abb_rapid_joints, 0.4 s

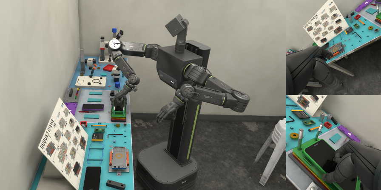R joints 98 38 -130 135 31 -77 137, 417 -118 63, 6 17 -98, 95 -32 0, 43, tips 13 5 104, 17 29 61, 3 91 107, -11 87 103, -16 28 52. L joints 125 101 -118 138 75 -66 26, 386 323 206, 0 0 -100, -97 25 0, 81, tips 13 10 103, 18 -89 104, 3 -90 105, -11 -90 102, -24 -88 86. Torso joints 687. Base. Camera 1209 1214 1016, -52 -71 -48, -83 56 7
T_ROB_R: MoveAbsJ [98.4,37.6,-129.8,134.7,30.9,-76.6,136.8], vmax, fine, tool0;
T_ROB_R: g_MoveTo 42.5;
T_ROB_R: Set_thumb [13.0,4.8,104.1];
T_ROB_R: Set_index [17.0,29.4,60.5];
T_ROB_R: Set_middle [2.8,90.5,106.5];
T_ROB_R: Set_ring [-11.1,87.3,102.6];
T_ROB_R: Set_little [-15.8,28.5,52.5];
T_ROB_L: MoveAbsJ [125.2,100.8,-117.6,138.0,75.4,-65.6,26.3], vmax, fine, tool0;
T_ROB_L: g_MoveTo 80.6;
T_ROB_L: Set_thumb [12.6,10.3,103.3];
T_ROB_L: Set_index [17.7,-89.1,104.2];
T_ROB_L: Set_middle [3.3,-89.6,105.2];
T_ROB_L: Set_ring [-10.5,-90.1,102.1];
T_ROB_L: Set_little [-23.6,-87.9,85.7];
Set_torso [687.4];
Set_base [0.0,0.0,0.0];

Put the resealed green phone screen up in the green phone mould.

T_ROB_R: MoveAbsJ [97.3,36.9,-130.4,133.9,29.7,-76.9,136.6], vmax, fine, tool0;
T_ROB_R: g_MoveTo 27.7;
T_ROB_R: Set_thumb [11.5,20.5,103.1];
T_ROB_R: Set_index [17.0,29.4,60.4];
T_ROB_R: Set_middle [3.4,82.5,107.6];
T_ROB_R: Set_ring [-10.0,79.8,104.0];
Set_base [0.0,-0.1,0.0];
